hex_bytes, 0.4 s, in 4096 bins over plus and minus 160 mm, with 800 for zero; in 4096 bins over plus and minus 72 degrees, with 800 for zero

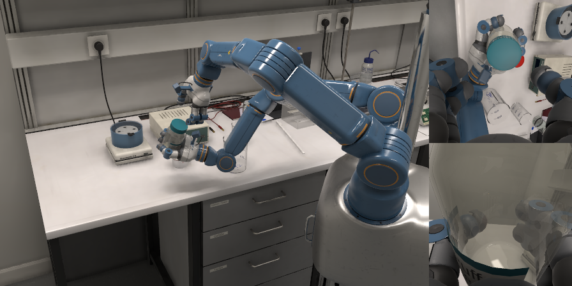R -162 706 1363, -95 -31 -1, 6 -23 97, 28, tips 0 -26 115, 15 24 116, -15 25 116. L -78 566 1319, -39 89 24, -48 -42 77, 63, tips 0 44 116, 15 -42 117, -15 -42 117. Camera 882, 0 46 89, 100 -1 0

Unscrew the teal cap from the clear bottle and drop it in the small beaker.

8498047F37FC81B7F2E33800800800800800800800800800801802820800800800705800800800800800800800800800
